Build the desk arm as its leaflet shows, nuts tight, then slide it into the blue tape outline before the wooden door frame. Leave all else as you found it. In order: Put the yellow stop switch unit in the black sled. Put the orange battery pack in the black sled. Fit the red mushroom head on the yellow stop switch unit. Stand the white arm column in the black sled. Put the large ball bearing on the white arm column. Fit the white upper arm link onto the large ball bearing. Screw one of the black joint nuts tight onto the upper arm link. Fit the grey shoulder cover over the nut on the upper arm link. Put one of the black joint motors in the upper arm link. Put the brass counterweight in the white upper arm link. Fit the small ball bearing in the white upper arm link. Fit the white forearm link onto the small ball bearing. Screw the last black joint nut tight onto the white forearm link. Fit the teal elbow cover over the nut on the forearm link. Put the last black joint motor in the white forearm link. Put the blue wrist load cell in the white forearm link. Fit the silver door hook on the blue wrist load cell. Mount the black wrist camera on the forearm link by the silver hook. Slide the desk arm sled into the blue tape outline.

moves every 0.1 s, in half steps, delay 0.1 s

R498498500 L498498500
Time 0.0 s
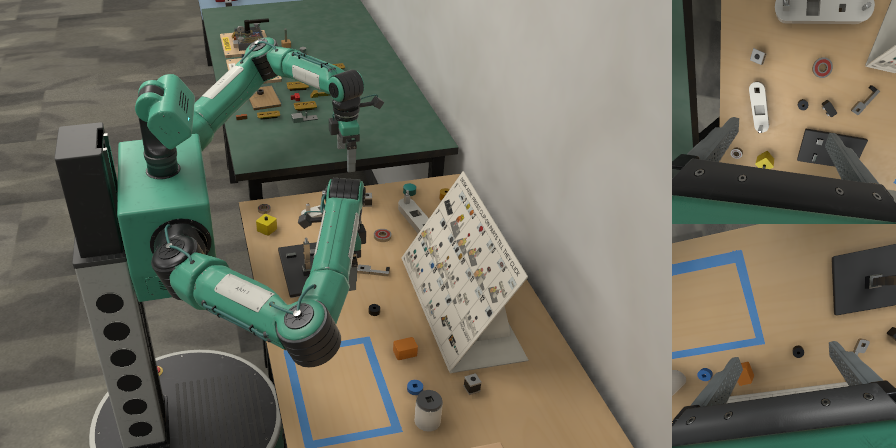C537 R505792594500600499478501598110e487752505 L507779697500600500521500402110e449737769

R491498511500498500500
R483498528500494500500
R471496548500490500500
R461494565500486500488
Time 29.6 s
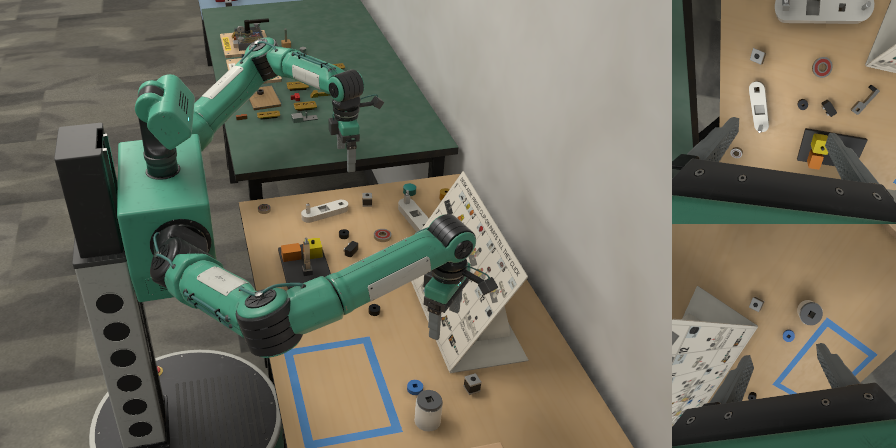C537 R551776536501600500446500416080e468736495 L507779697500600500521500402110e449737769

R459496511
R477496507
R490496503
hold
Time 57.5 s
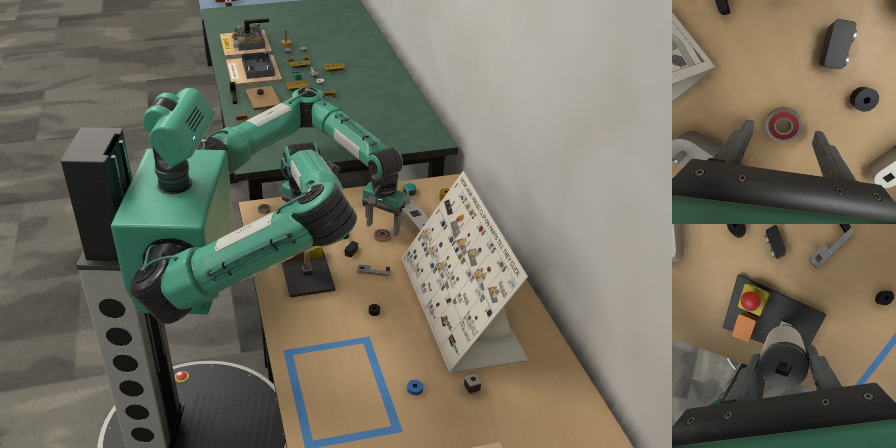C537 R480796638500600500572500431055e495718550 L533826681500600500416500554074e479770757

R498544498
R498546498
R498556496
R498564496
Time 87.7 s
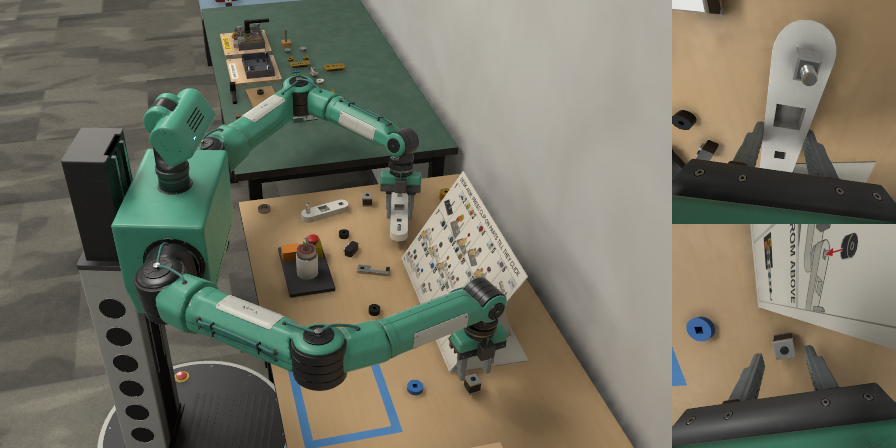C537 R575820542500600500594500534051e491761499 L542821688497597474599499486048e472763762

L411466496500568502500
L415468494502566502500
L418470487502568502500
L424472482500568502500e502488498
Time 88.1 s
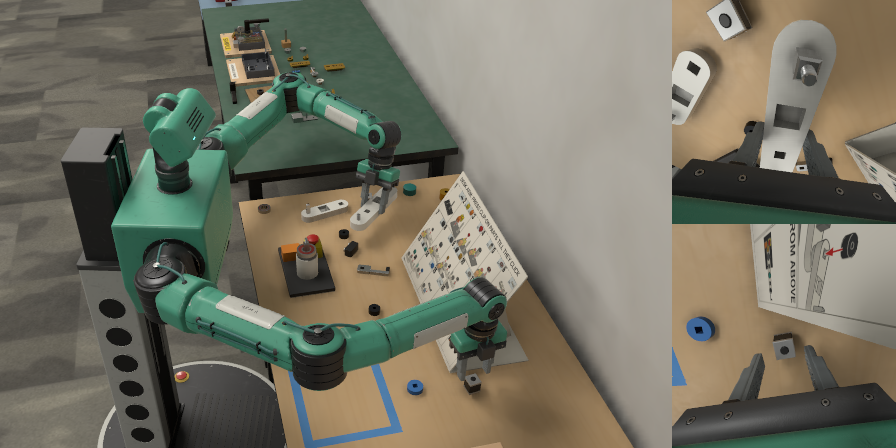C537 R575820541500600500594500534051e492761499 L523814688485597480580499439048e466762766

L431474478500568500500
L435474473500568500500
L440476469500568502500
L448476466500566502500
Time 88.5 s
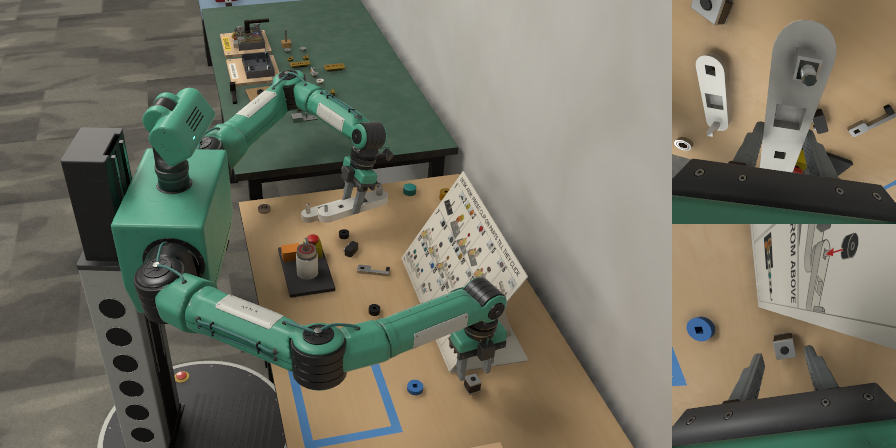C537 R575820542500600500594500534051e492760499 L507808682476597492532500405048e468760764

L453476459500566500500e541480469
L459478456500566500500
L464478450502566500500
L470478445502566500500
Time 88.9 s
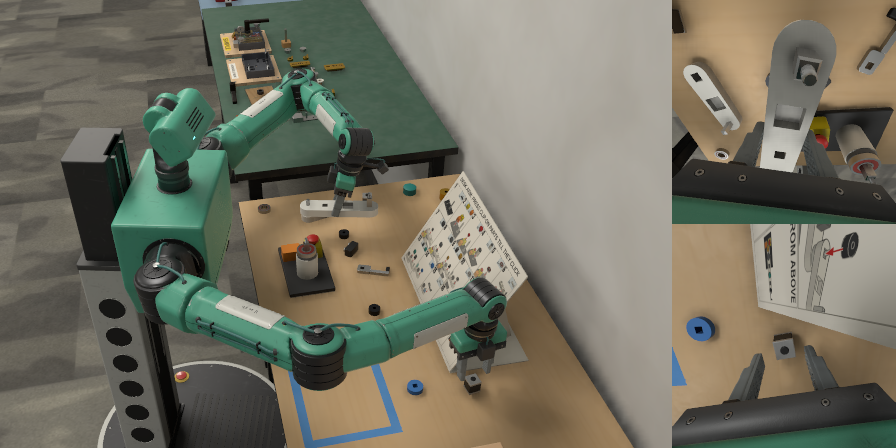C537 R575820541500600500594500534051e492761499 L498804673475597505481500402048e477756757

L475480440500566502500
L481480436500566502500e565478432
L486480429500566500500e566476422
L490480427500566500500e559464415
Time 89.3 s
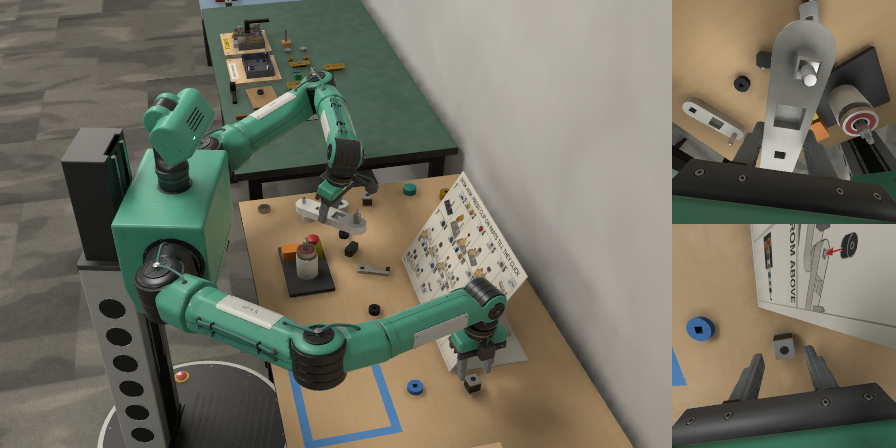C537 R575820541500600500594500534051e492760499 L494800658481597517435501424048e492751741

L495482420500566500500e554454405
L500482415498564500500e544446404
L504484425498554500500e531452414
L505486439500544498500e524472429
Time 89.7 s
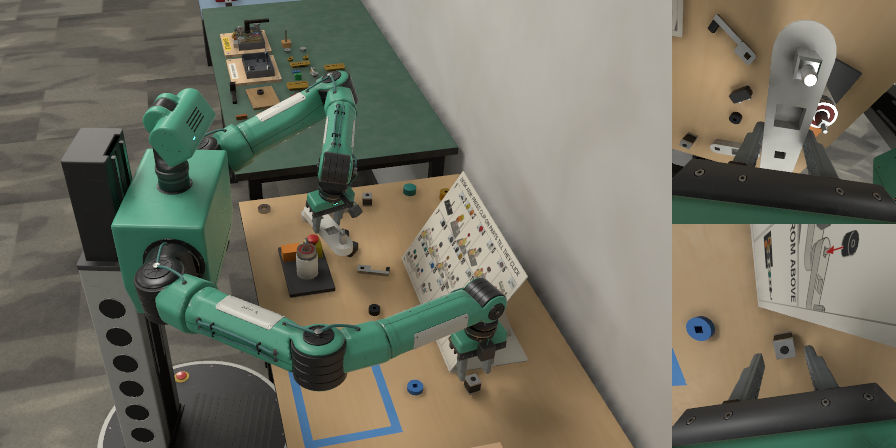C537 R575820541500600500594500534051e492760499 L494797643489596524409500458048e500742725

L505490455500532498500e520492447
L505494471498520500500e513500468
L500498486498512500500
L498498496
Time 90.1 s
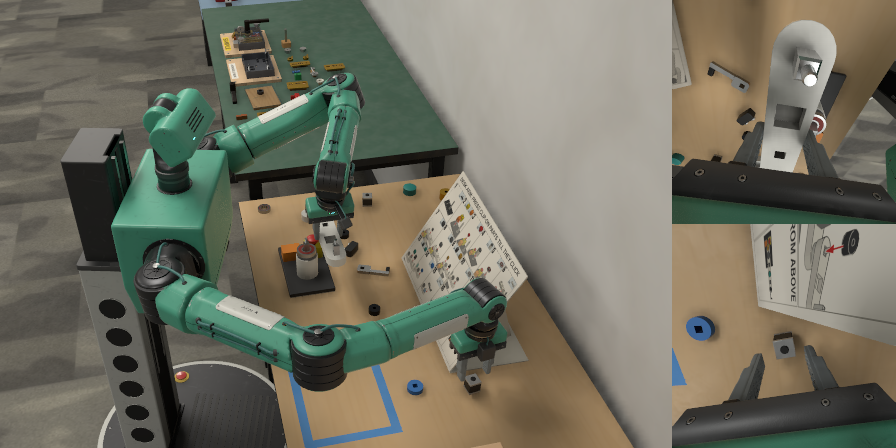C537 R575820541500600500594500534051e492760499 L495795633495597525402500480048e504738713

hold
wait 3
L498498502
L498498504
hold
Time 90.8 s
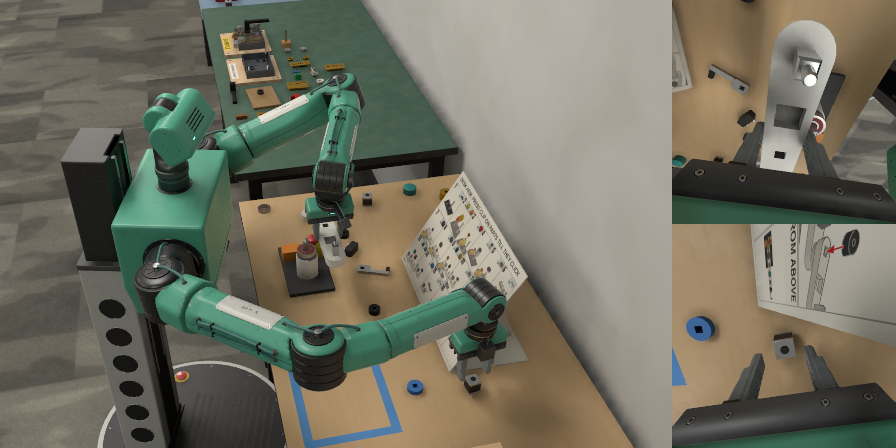C537 R575820541500600500594500534051e492760499 L495795633495597525402500480048e504738712

hold
hold
L477500497
L455502491502500500500
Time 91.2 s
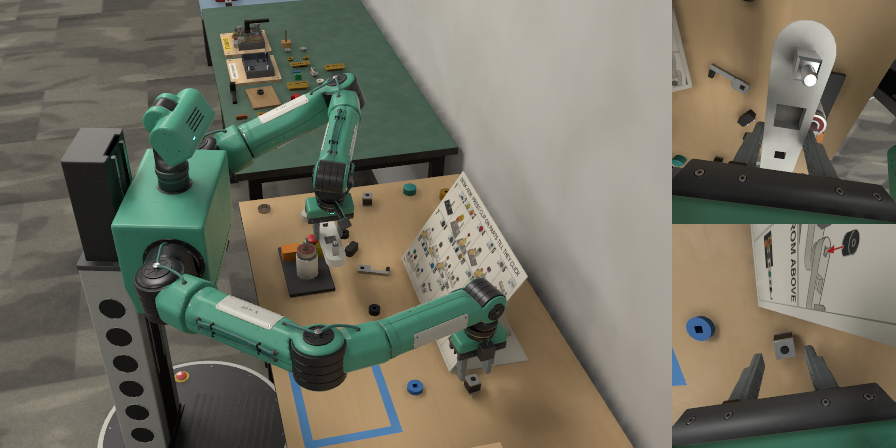C537 R575820541500600500594500534051e492760499 L493796633495597525402500480048e504738712

L451500490
L457500491
L465500494
L473502497
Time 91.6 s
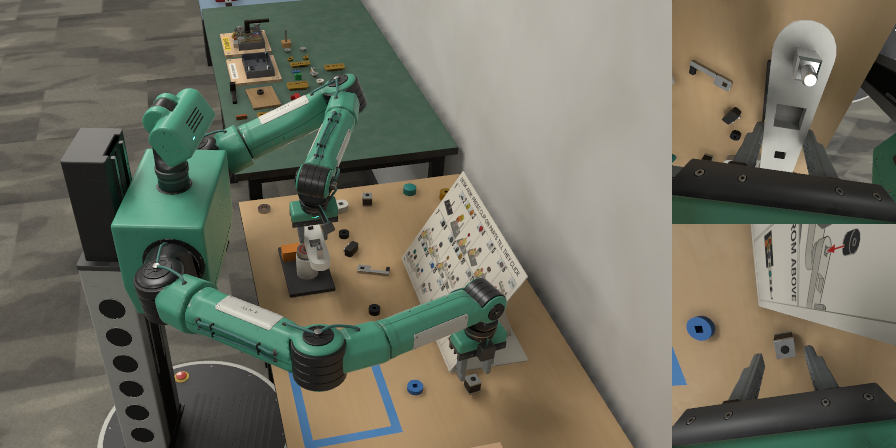C537 R575820541500600500594500534051e492760499 L485796631495596526402501480048e505736709

L486512500
L494522501
L498522500
L498518502
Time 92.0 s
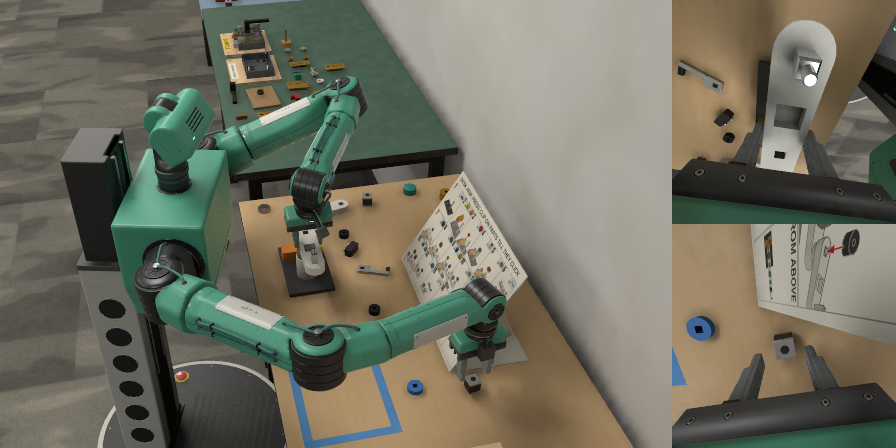C537 R575820541500600500594500534051e492760499 L482800631495596526402500480048e506738707

L498514502
L498512502
L498506500
hold
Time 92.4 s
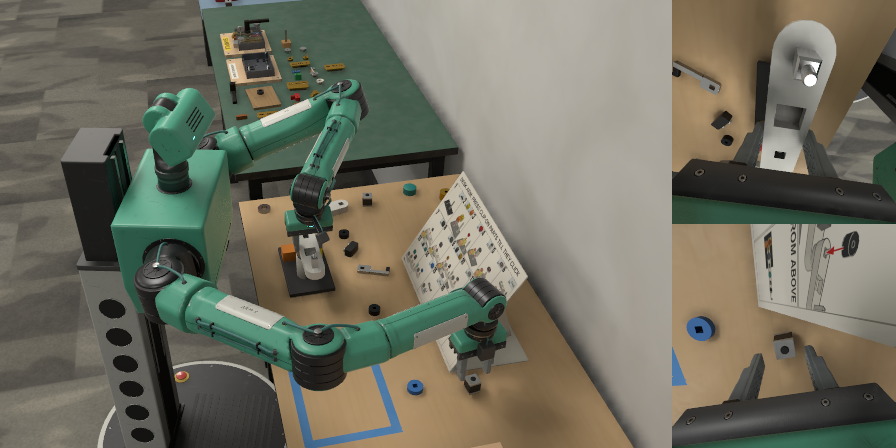C537 R575820541500600500594500534051e492760499 L482803631495596527402501480048e507740706

hold
hold
L498508498
L498516498e502508500
L498518498e502508500
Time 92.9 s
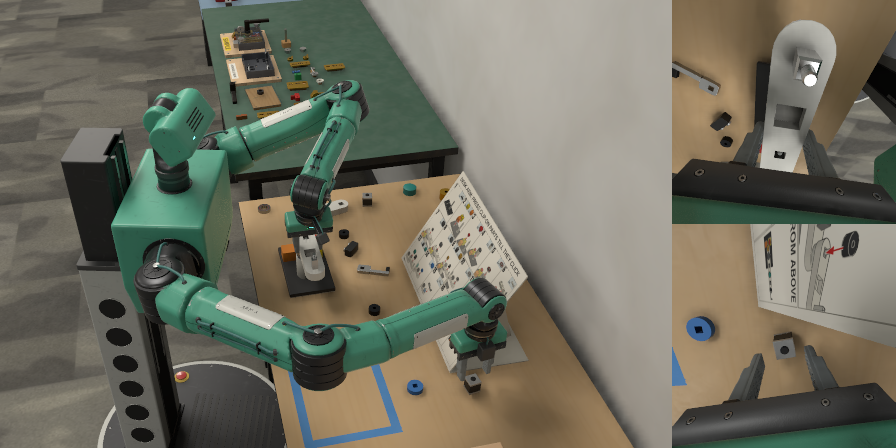C537 R575820541500600500594500534051e492761499 L482805631495596527402501480048e507741706

L498514498
L498506498
L498500498
hold
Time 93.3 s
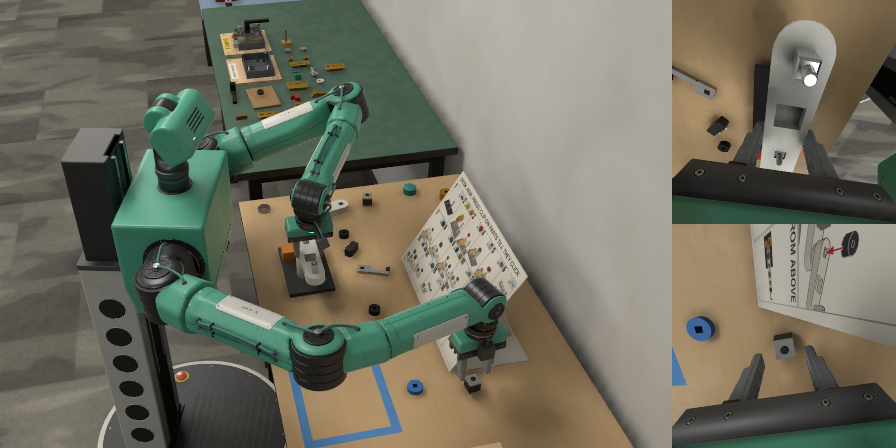C537 R575820541500600500594500534051e492761499 L482807631495596527402500480048e507741706

hold
L498500498500500500511
hold
hold
hold
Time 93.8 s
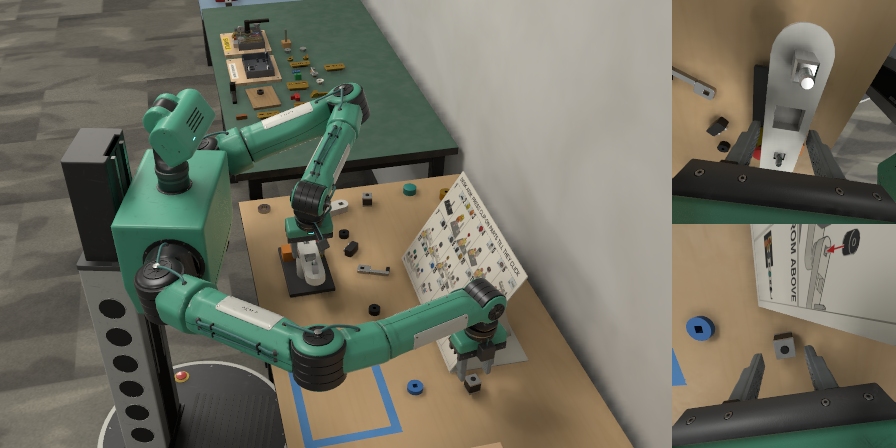C537 R575820541500600500594500534051e492761499 L482807631495596527402500480059e508742706

hold
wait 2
L498478502498498500500
L501458506498496500500
L504446518498486498500
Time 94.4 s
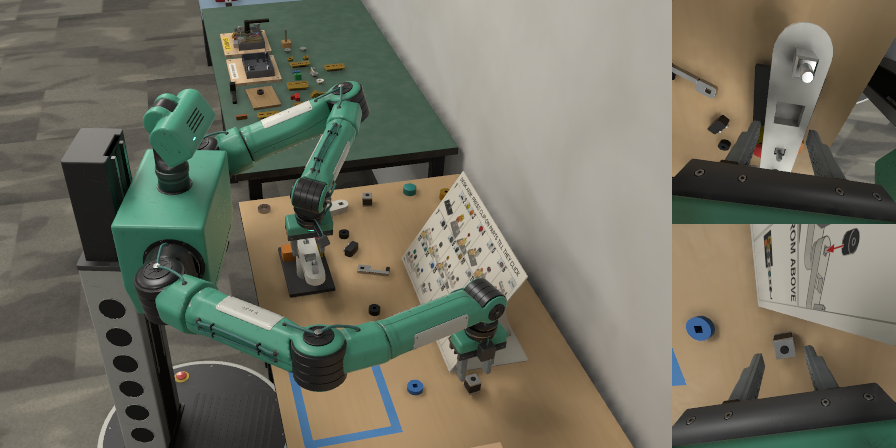C537 R575820541500600500594500534051e492761499 L482804631495596526402500479059e507741706

L509442529496474498500
L515452547494460497500
R498498502 L521468562492448497496
L526488570491442495500e449506600
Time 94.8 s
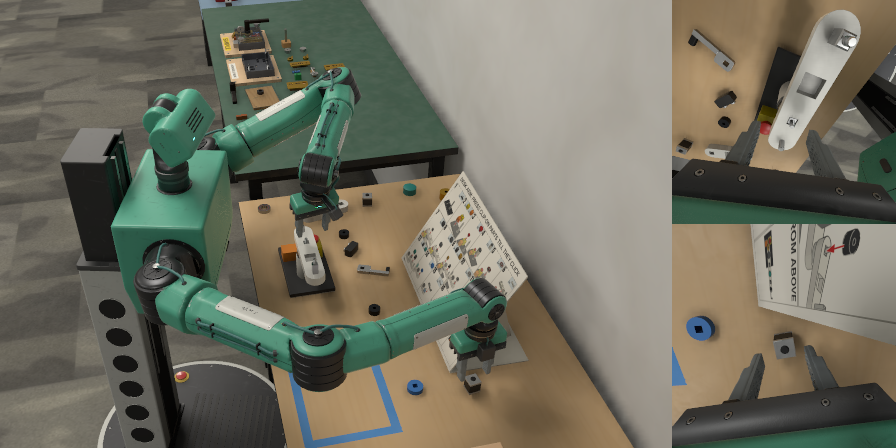C537 R575820541500600500594500534051e492761499 L486793641490598519413500451054e499736724

L528504571491440495500e445514599
L530516571493438493500
L530526569493438491500
L530536569495438491500
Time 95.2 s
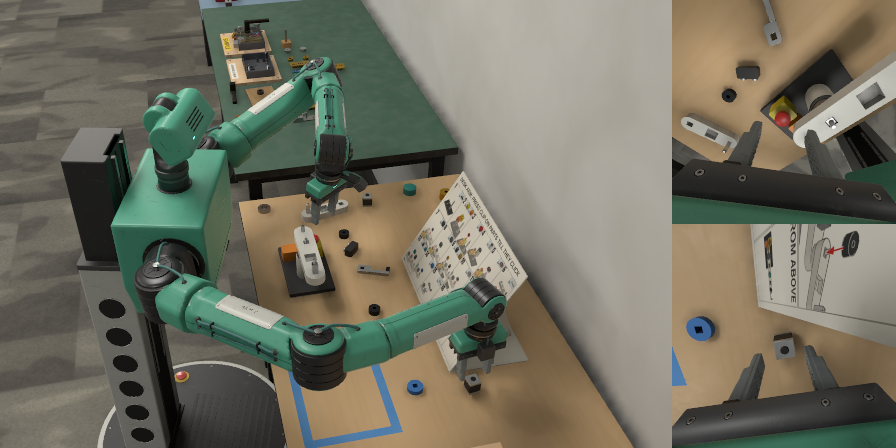C537 R575820541500600500594500534051e492760499 L493796656489599507445500417055e486741745

L530542569495440491500
L530552571497440490500
L530562569499440490500
L527568561499446490500e451538544
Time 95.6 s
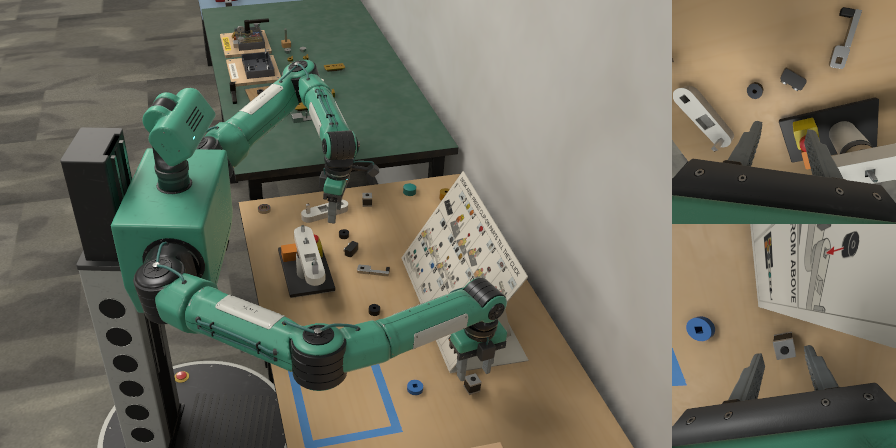C537 R575820541500600500594500534051e492760499 L501808672494600500489500401055e472751760

L524572554501454490500e460536535
L519564540501466492500e474530521
L511552527502478496500
L506536515502486498500
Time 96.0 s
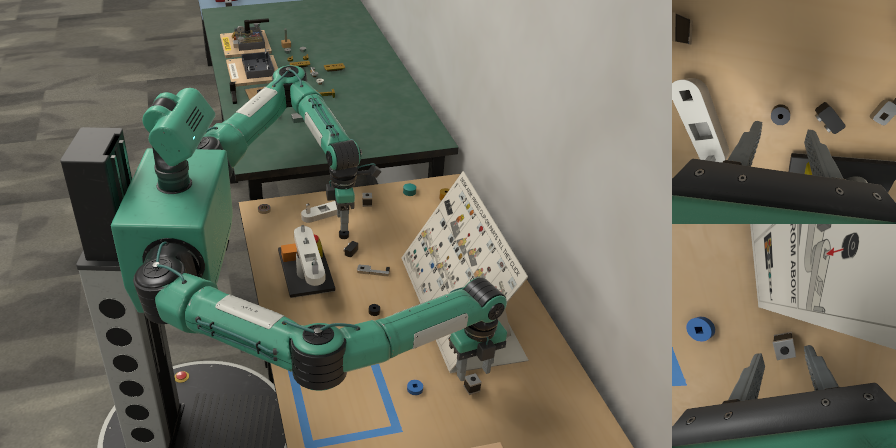C537 R575820542500600500594500534051e492760499 L505823681499600500516500401055e466758765

L503524510500492498500
L500510504500496498500
L498502500
hold
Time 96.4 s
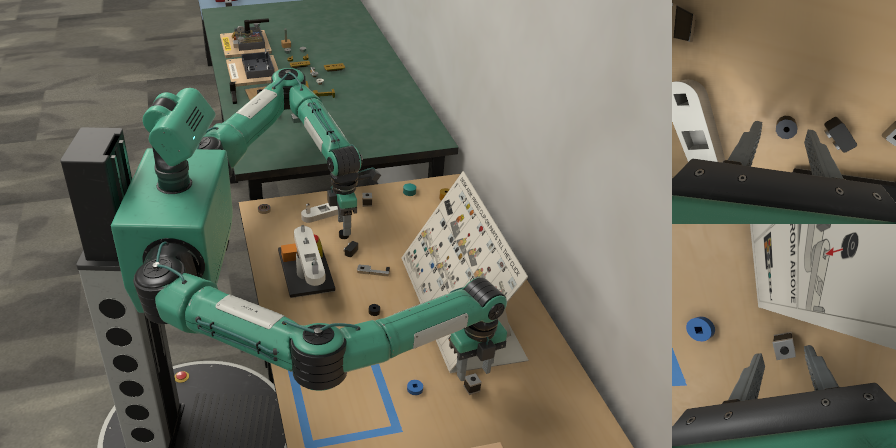C537 R575820542500600500594500534051e492760499 L506826683500600500521500402055e465759766

hold
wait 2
L498498496
hold
hold
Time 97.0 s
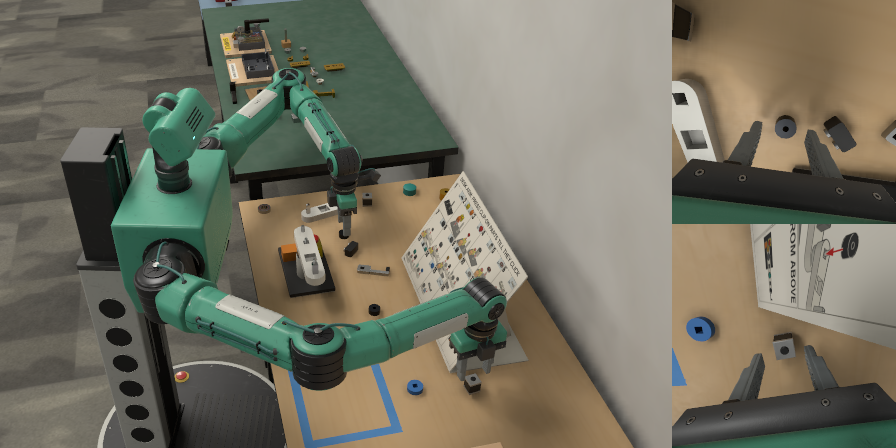C537 R575820541500600500594500534051e492760499 L506826682500600500520500402055e465759766

hold
L498506498500496500500
L498516496500492500500
L498520496
L498518498
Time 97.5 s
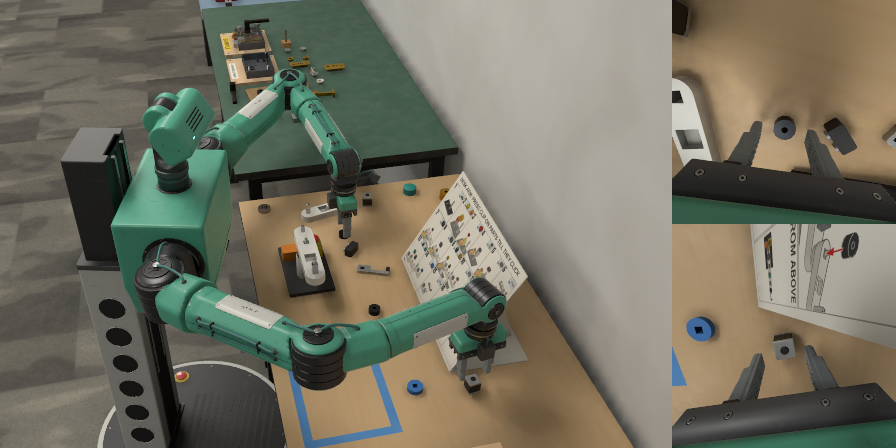C537 R575820541500600500594500534051e492760499 L506829682500600500524500403055e466760765

L498514500
L498508500
hold
hold
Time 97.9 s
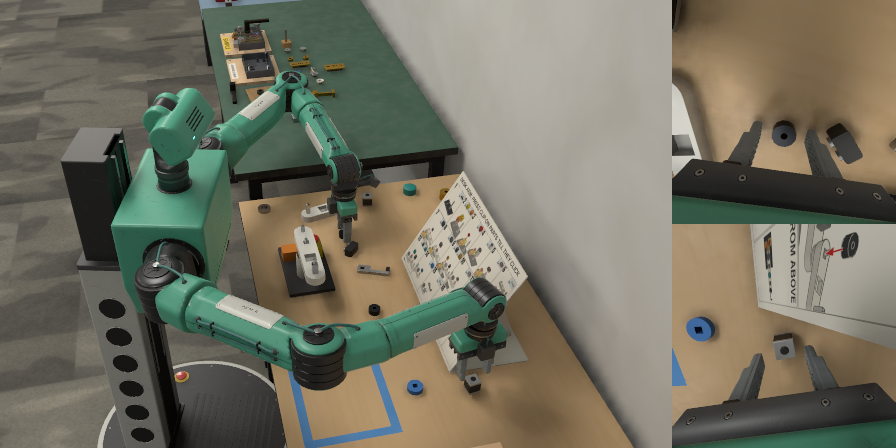C537 R575820541500600500594500534051e492760499 L506832682500600500524500403055e466761765

L498498500500500500460
L498498500500500500460
L500500498500500500460
L500500498500500500471
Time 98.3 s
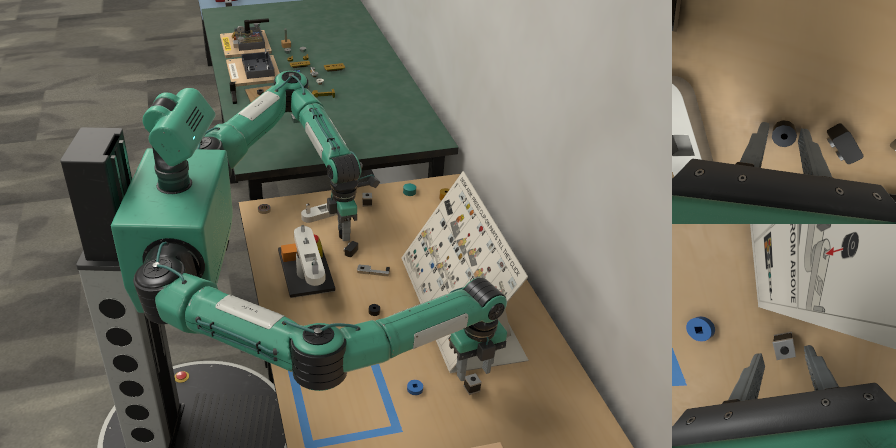C537 R575820541500600500594500534051e492760499 L506832682500600500524500403029e466761765

hold
hold
L495482494
L491462489500498498500
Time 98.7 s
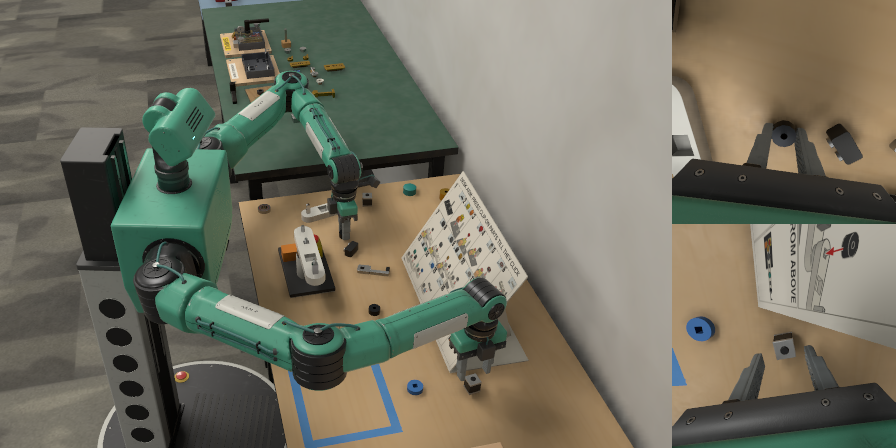C537 R575820541500600500594500534051e492761499 L506830681500600500524500403028e467761765

L485444476500496498500e513472487
L478430462500494500500
L470422451500494502500
L468422445500492502500
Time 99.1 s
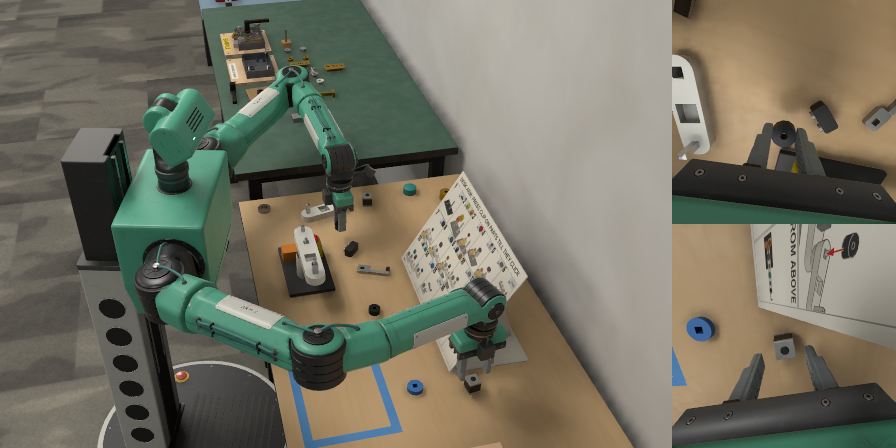C537 R575820541500600500594500534051e492761499 L501816674500600500528500404028e470754762

L465424440500490500500
L462428434500490500500e543446453
L458434430500490500500e544440443
L457440426500490500500e543440439
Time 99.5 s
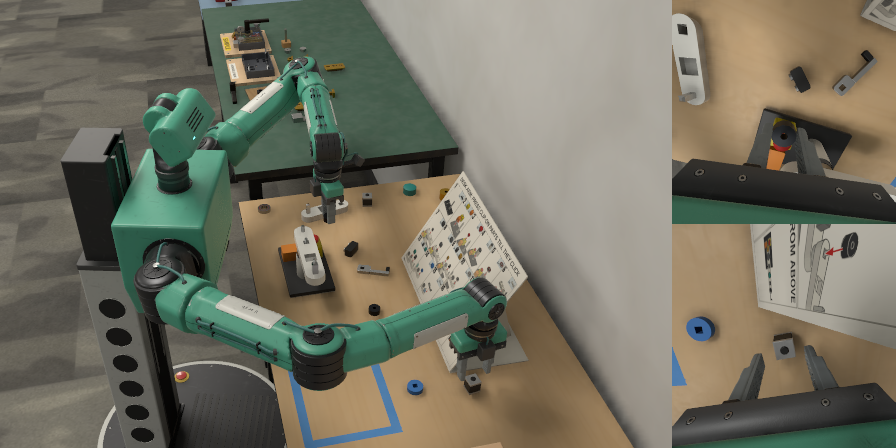C537 R575820541500600500594500534051e492761499 L494802662500600500534500406028e477745755

L455454423500490500500
L455470423500488500500
L460490434498490500500
L470506449498494502500
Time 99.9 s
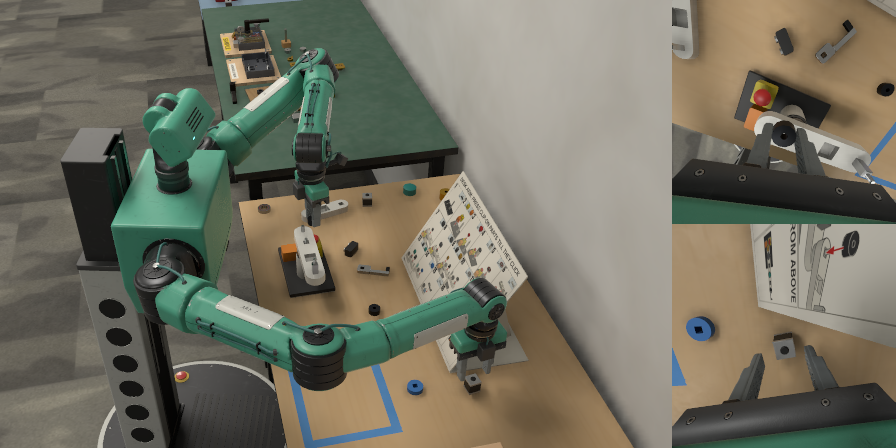C537 R575820541500600500594500534051e492761499 L483794643501600501543501410028e488731736

L478512466498496502500
L488512479500496500500
L493508491
hold
